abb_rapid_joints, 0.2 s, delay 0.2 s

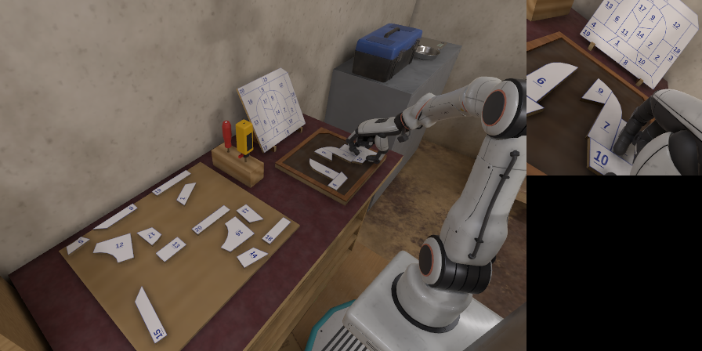R joints 51 8 117 38 52 -107, 482 -306 25, 5 2 -100, 99 12 6, 14, tips 24 42 155, 25 91 157, 9 64 90, -14 60 80, -31 59 72. Torso joints 408. Base. Camera 77 577 744, 54 -50 -67, -67 -74 1
MoveAbsJ [51.2,7.8,117.5,38.4,51.8,-106.7], vmax, fine, tool0;
g_MoveTo 14.1;
Set_thumb [24.4,42.2,154.8];
Set_index [24.5,91.2,156.6];
Set_middle [9.3,64.0,89.5];
Set_ring [-14.0,60.4,79.5];
Set_little [-31.1,59.4,71.9];
Set_torso [407.7];
Set_base [0.0,0.0,0.0];

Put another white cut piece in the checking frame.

MoveAbsJ [51.2,7.8,117.5,38.3,51.8,-106.6], vmax, fine, tool0;
g_MoveTo 17.1;
Set_thumb [24.5,40.6,154.8];
Set_index [24.6,92.7,156.5];
Set_middle [9.3,63.5,92.0];
Set_ring [-14.1,59.6,81.0];
Set_little [-30.4,59.1,72.2];
